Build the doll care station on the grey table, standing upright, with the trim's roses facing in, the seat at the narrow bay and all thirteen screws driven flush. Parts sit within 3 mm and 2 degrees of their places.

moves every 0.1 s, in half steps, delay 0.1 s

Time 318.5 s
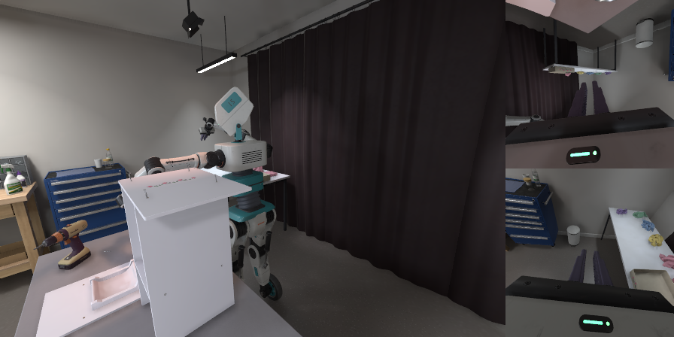C512 R379536748454557568583500556018e479529704 L324626588518540590402511515014e371554515

L456586454451508518500e511560494
L456580456454508517500e505564505
L448582456449508518500
L448580454451508518500
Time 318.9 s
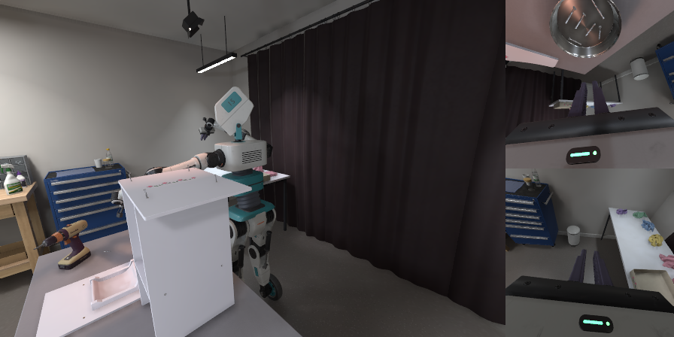C512 R379537748454557569583500556018e479529705 L314644579515571569402504517014e372568516

L455560462460506516500
L469542471471504510500
L485520483485504505500
hold
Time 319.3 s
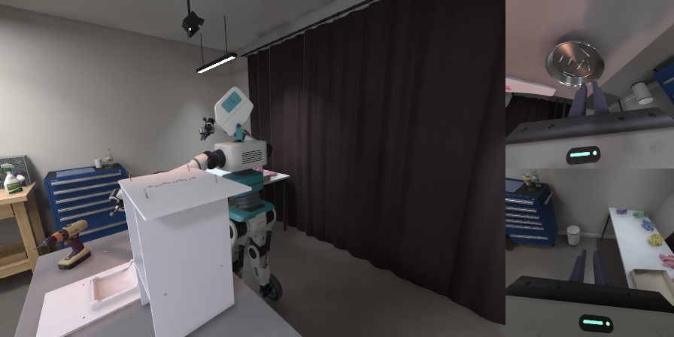C512 R379536748454557569583500556018e479529704 L307653573511585552402500521014e369574522

L500502498
hold
L500500500
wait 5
L502500500
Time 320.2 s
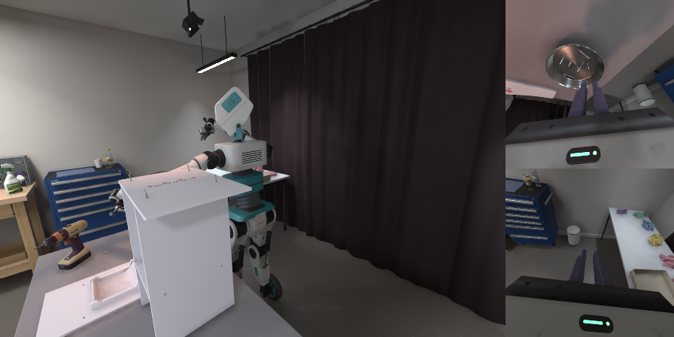C512 R379536748454557569583500556018e479529704 L307654573511585551402500521014e369574522

hold
hold
L500516500487500501500
L500530502476502505500
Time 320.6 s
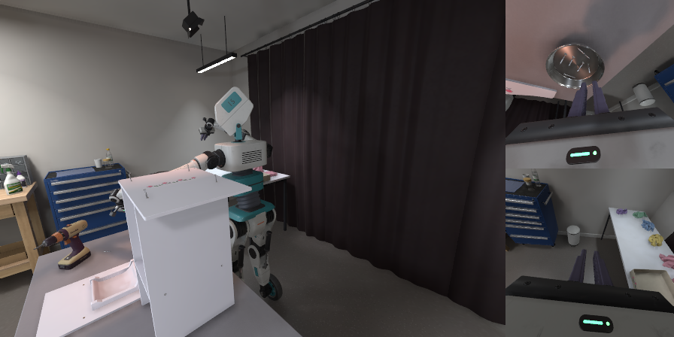C512 R379536748454557569583500556018e479529704 L307654572511586550402500521014e369573521

L499536506478502506500
L499538504483502505500
L500538502489500502500
L500534500
